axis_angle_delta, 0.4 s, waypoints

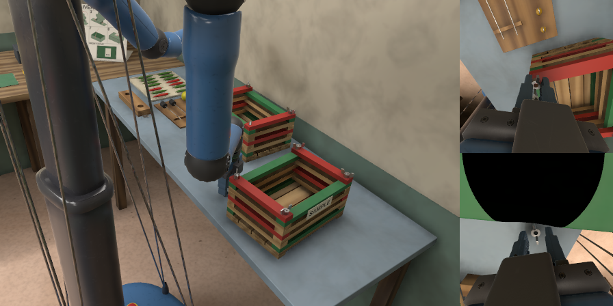R 347 -64 32, -1 0 -100, -99 -15 1, 32. L 637 291 193, 0 0 -100, 75 -66 0, 17. Base. Camera -461 -701 843, 66 52 -55, 65 -76 7

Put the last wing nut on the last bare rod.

right position: 0.1 0.0 -1.7; rotation: -0.78 0.27 -0.56 0.4; gripper: 0.0
left position: 0.0 0.0 0.1; rotation: 0.69 0.20 -0.69 0.4; gripper: 0.0
base: 0.0 0.0 0.0
